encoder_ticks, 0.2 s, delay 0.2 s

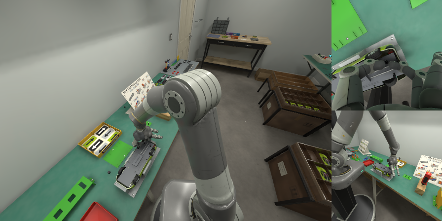R joints -35 26 11 117 -17 43 90, 395 343 96, 0 3 -100, 62 -78 -3, 8, tips 0 -17 158, 30 121 160, 0 14 160, -30 122 160. Torso joints 740. Base. Camera 21 163 812, 70 5 -71, 8 -100 0
1648,2340,2175,3377,1858,2535,3076,8,0,-17,158,30,121,160,0,14,160,-30,122,160,740,0,0,2048

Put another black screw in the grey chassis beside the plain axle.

1649,2333,2176,3376,1857,2545,3071,8,0,-17,158,30,124,157,0,14,160,-30,125,157,740,0,0,2048
